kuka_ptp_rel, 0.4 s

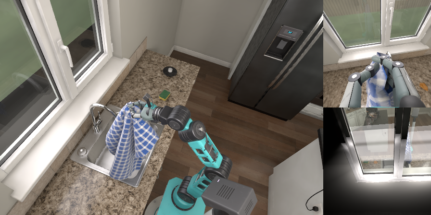R joints 8 -11 67 -1 58 91, 412 -51 659, 90 -12 -41, -13 -99 0, 1, tips 0 -2 119, 19 -3 118, 0 13 124, -19 6 122. Camera 182 428 1364, 13 -60 -79, -93 -35 12

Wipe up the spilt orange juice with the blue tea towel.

GRIP(0.0)
